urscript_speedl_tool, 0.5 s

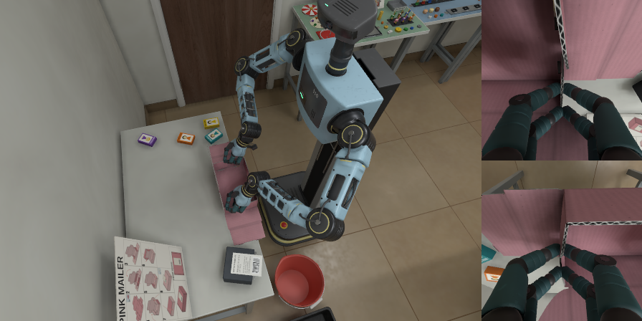R -67 1154 715, -45 88 -12, 25 0 -97, 0, tips 19 -7 128, 19 5 128, -19 4 131, -19 -5 130. L -52 1147 479, -49 86 -12, 23 0 -97, 0, tips 18 7 130, 19 -7 131, -19 -4 129, -19 7 130. Base. Camera 2016, -1 85 53, 100 1 0

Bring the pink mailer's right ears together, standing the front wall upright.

speedl(in_tool([0.001, 0.000, 0.002, 0.00, 0.00, 0.00]), a=5) # right
rq_move(255) # right
set_thumb([0.000, 0.000, 0.000]) # right
set_index([0.000, 0.000, 0.000]) # right
set_middle([0.000, 0.000, 0.000]) # right
set_ring([0.000, 0.000, 0.000]) # right
speedl(in_tool([0.002, 0.001, -0.006, 0.00, 0.07, 0.00]), a=5) # left
rq_move(207) # left
set_thumb([0.000, 0.030, 0.004]) # left
set_index([0.001, -0.038, 0.007]) # left
set_middle([0.000, -0.047, 0.008]) # left
set_ring([0.000, 0.033, 0.008]) # left
set_base([0.000, 0.000, 0.000])
